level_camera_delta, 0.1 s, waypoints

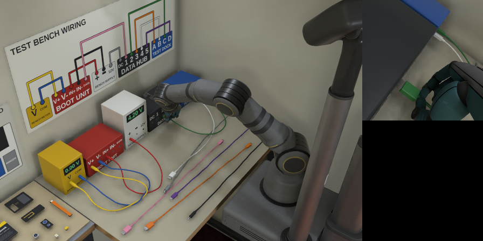R -29 964 1263, -23 97 7, 64 9 76, 0, tips 14 34 90, 16 45 91, 6 37 53. Base. Camera 995, 1 61 80, 100 -2 0

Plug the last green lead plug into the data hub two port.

R497499502500499500500t505521483i505480484m500500500 B500499500
